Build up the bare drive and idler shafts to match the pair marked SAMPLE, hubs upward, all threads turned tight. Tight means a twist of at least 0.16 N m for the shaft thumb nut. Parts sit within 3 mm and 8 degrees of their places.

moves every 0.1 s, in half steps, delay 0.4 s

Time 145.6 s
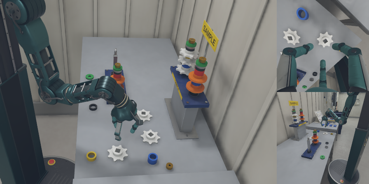C539 R504720451500600500402500482062t500461653i533519652m466519653e432690472

R500542500e502542499
R499534498e503540498
R500522500e505534497
R500508500
hold
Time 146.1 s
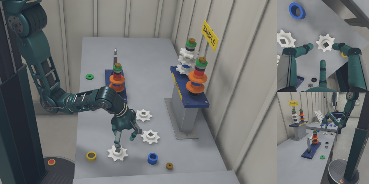C539 R504731451500600500402500482062t500461653i533519652m466519653e432701472

hold
hold
hold
R501516502t500501500m501500500
R501532502
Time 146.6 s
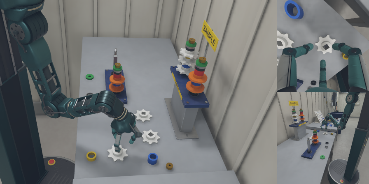C539 R504734451500600500402500482062t500461653i533519652m466519653e433706472

R501548502
R501554502499498503500
R499548503
R500532500500500500500
R500516500
hold
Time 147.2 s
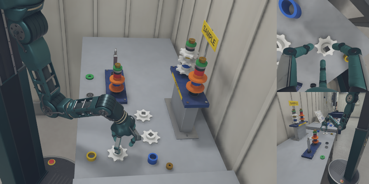C539 R504741451500600500402500482061t500462653i533519652m467519653e431706473

hold
hold
Rt500486500i492495500m508495500
hold
Ri492495500m508495500
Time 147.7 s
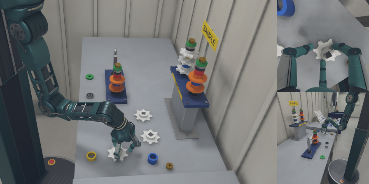C539 R504747451499600500402499482060t500462653i533519652m467519653e429707474

Ri492495500m507496500
Ri491495499m510494499
Ri490494498m511494498
Ri487493496m513493496
hold
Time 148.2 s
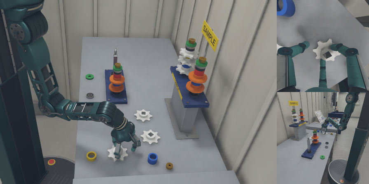C539 R504747451499600500402499482062t500448653i528516654m472516654e429707474

hold
R501486502
R501466506500498500500
R504444526500490500500
R506430550500482500500
R507432575500474500500
R508442593500468500500
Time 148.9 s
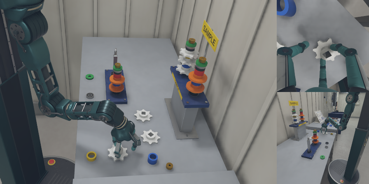C539 R505744452499600500402499481061t500448653i528516654m473516654e430706474

R511452601501464502500
R510456603501462502500
R513456604501462502500
R511456605502462499500
R511456605502462499500
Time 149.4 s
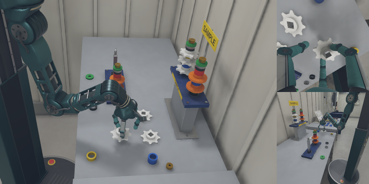C539 R507728472499600499409499458061t500448653i528516654m473516654e436705476

R510456603503462501500
R512456602501464502500
R513456604501464502500
R511456605501462502500
R510456603502462499500
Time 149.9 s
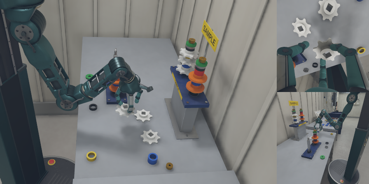C539 R510716499500600499429499429061t500448653i528516654m473516654e448702483

R512456602502464499500
R510458603502464499500
R510458603503462501500
R507458603503462501500
R503458603500462500500
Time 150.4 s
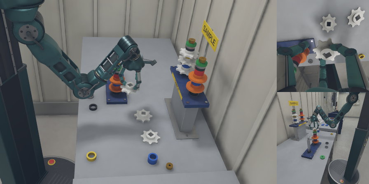C539 R513705526500600499457499410061t500448653i528516654m473516654e461693496

R493462602500462500500
R476468600502462499500
R460476598502462499500
R447484594502462499500
R440488591502462499500
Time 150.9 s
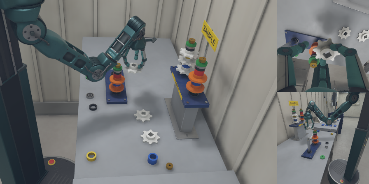C539 R514694554499600498490498400061t500448653i528516654m473516654e470680512

R437490586502462499500
R439492581501462502500
R439500573501462502500
R444510563502464499500
R458516546502472499500
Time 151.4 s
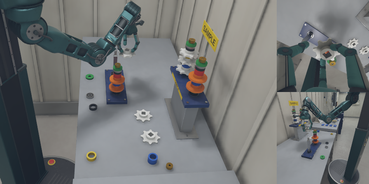C539 R500690579501600499525499403061t500448653i528516654m473516654e466673527

R472514528501482502500
R487508513501490502500
hold
R500500500
hold
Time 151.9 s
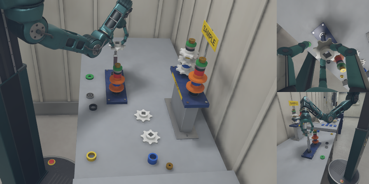C539 R488692594500600499551499414061t500448653i528516654m473516654e461669535

R499502498
R499514498
R499528498
R499542498
R499548498
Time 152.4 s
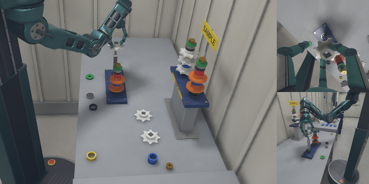C539 R487693594500600499553500415061t500448653i528516654m473516654e461669535

R499550498
R500552500
R500556500495500496500
R498560501488500491500
R498550504480500486500
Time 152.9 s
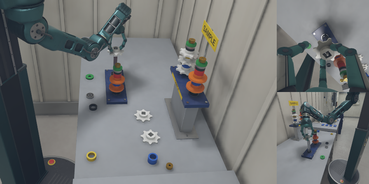C539 R487704594500600499553500415061t500448653i528516654m473516654e459674533

R498538504475500485500
R498530504474500483500
R498530504473500481500
R499538503474500483500
R499548503477500485500
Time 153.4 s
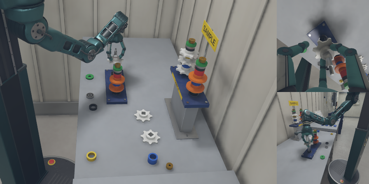C539 R487717594508599486552484416061t500448653i528516654m473516654e455675535

R498560501487500489500
R499566498
R500556500499500498500
R500536500499500498500
R500516500499500498500
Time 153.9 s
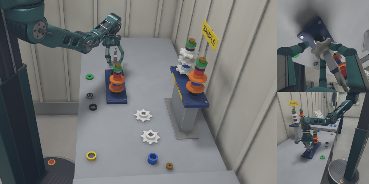C539 R487729594521592466548460422061t500448653i528516654m473516654e451669543

hold
hold
hold
Ri498499499m502499499
R500502500i499500500m500500501
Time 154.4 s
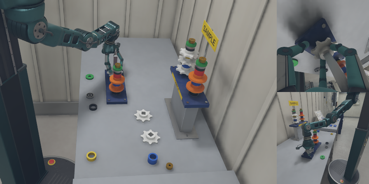C539 R487737594522591464547458423061t500448653i528516654m473516654e451667544

R500500500t500499500i501500500m499500500
R500494500t500498500i501501500m499501500
R500474500501500502500t500497500i502501500m499501499
R500452500504500502500t500496500i502501499m498501499
R501432497508500505500t500492500i509505499m491505499
R500424496512500509500t500488500i516509499m484509499
